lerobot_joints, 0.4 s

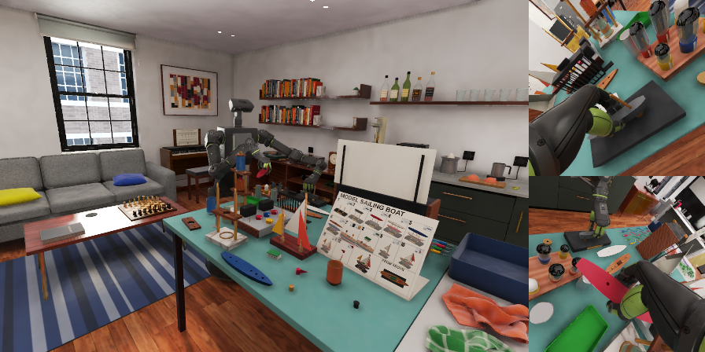R joints 49 13 -40 117 39 -101 22, 468 -3 1004, -1 0 -100, 77 64 -1, 26, tips 15 25 124, 23 67 125, 6 66 125, -10 43 56, -22 42 51. L joints 57 37 -43 49 91 -84 -86, 587 301 852, 2 -1 -100, -11 99 -1, 15, tips 15 -36 125, 22 -67 126, 3 -65 126, -10 -40 66, -21 -39 60. Torso joints 443. Base. Camera 1910 -920 1404, -82 52 -24, 53 85 3
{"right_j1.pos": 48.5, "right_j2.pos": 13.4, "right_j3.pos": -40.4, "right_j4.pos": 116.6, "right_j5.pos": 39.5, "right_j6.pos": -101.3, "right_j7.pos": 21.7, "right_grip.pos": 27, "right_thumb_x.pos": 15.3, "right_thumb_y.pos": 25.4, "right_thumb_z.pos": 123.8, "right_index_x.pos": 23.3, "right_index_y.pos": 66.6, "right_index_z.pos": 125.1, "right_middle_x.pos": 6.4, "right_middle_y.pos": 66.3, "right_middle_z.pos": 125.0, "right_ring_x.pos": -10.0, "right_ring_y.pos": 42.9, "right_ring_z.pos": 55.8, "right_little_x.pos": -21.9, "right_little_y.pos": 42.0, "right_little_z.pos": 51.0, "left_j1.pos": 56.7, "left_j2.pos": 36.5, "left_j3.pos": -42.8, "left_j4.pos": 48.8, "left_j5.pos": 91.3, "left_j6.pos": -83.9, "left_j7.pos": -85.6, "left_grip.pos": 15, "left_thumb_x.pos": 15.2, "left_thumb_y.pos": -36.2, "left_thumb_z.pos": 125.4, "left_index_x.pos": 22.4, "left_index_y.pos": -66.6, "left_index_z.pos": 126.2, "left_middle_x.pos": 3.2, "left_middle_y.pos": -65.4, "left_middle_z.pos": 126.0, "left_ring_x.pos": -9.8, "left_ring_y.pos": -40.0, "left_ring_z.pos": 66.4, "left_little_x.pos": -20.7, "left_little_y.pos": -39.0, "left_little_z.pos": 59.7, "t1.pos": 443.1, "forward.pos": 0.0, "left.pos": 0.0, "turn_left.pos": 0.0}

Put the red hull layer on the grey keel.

{"right_j1.pos": 48.6, "right_j2.pos": 13.4, "right_j3.pos": -40.4, "right_j4.pos": 116.5, "right_j5.pos": 39.5, "right_j6.pos": -101.3, "right_j7.pos": 21.7, "right_grip.pos": 12, "right_thumb_x.pos": 15.9, "right_thumb_y.pos": 31.7, "right_thumb_z.pos": 122.7, "right_index_x.pos": 22.7, "right_index_y.pos": 61.9, "right_index_z.pos": 124.2, "right_middle_x.pos": 6.3, "right_middle_y.pos": 63.4, "right_middle_z.pos": 124.0, "right_ring_x.pos": -10.1, "right_ring_y.pos": 43.2, "right_ring_z.pos": 55.6, "right_little_x.pos": -21.3, "right_little_y.pos": 41.2, "right_little_z.pos": 51.3, "left_j1.pos": 56.7, "left_j2.pos": 36.3, "left_j3.pos": -42.7, "left_j4.pos": 48.5, "left_j5.pos": 91.5, "left_j6.pos": -84.1, "left_j7.pos": -86.2, "left_grip.pos": 17, "left_thumb_x.pos": 15.3, "left_thumb_y.pos": -34.0, "left_thumb_z.pos": 125.4, "left_index_x.pos": 22.4, "left_index_y.pos": -68.8, "left_index_z.pos": 126.3, "left_middle_x.pos": 3.2, "left_middle_y.pos": -67.5, "left_middle_z.pos": 126.0, "left_ring_x.pos": -10.0, "left_ring_y.pos": -40.8, "left_ring_z.pos": 66.0, "left_little_x.pos": -21.3, "left_little_y.pos": -39.1, "left_little_z.pos": 59.1, "t1.pos": 443.1, "forward.pos": 0.0, "left.pos": -0.1, "turn_left.pos": 0.0}
